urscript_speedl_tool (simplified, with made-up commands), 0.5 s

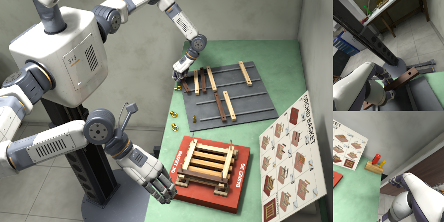R -132 770 511, 0 100 0, 87 0 -50, 96, tips 15 -12 123, 21 106 124, 4 106 125, -13 107 122, -28 104 102. L -65 1152 1395, 0 100 -1, 96 0 29, 14, tips 15 -34 124, 24 -63 125, 6 -62 125, -10 -40 61, -21 -40 55. Base. Camera 1198, -9 70 71, 99 12 0

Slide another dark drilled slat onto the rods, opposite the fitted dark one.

right: speedl(in_tool([0.000, 0.000, 0.000, 0.00, 0.00, 0.00]), a=5)
right: rq_move(0)
right: set_thumb([0.000, 0.000, 0.000])
right: set_index([0.000, 0.000, 0.000])
right: set_middle([0.000, 0.000, 0.000])
right: set_ring([0.000, 0.000, 0.000])
right: set_little([0.000, 0.000, 0.000])
left: speedl(in_tool([-0.127, -0.013, -0.178, 0.00, 0.00, -0.32]), a=5)
left: rq_move(255)
left: set_thumb([0.000, 0.000, 0.000])
left: set_index([0.000, 0.000, 0.000])
left: set_middle([0.000, 0.000, 0.000])
left: set_ring([0.000, -0.002, -0.004])
left: set_little([-0.002, -0.001, -0.005])
set_base([0.000, 0.000, 0.000])
